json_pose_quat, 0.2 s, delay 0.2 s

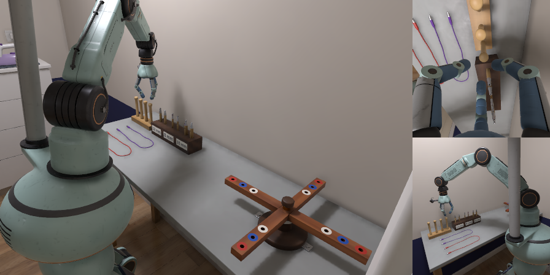R 443 377 178, -1 -1 -100, 76 -65 0, 40, tips 0 -28 146, 24 13 146, -24 14 146. Base. Camera -256 -682 575, 65 62 -44, 70 -71 3
{"arm": {"position": [0.443, 0.377, 0.178], "rotation": [0.003, 0.907, 0.421, -0.007], "gripper": 0.040, "thumb": [0.000, -0.028, 0.146], "index": [0.024, 0.013, 0.146], "middle": [-0.024, 0.014, 0.146]}, "base": [0.000, 0.000, 0.000]}

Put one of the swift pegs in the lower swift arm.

{"arm": {"position": [0.443, 0.382, 0.172], "rotation": [0.000, 0.905, 0.425, -0.002], "thumb": [0.000, -0.029, 0.146], "index": [0.024, 0.014, 0.146]}}
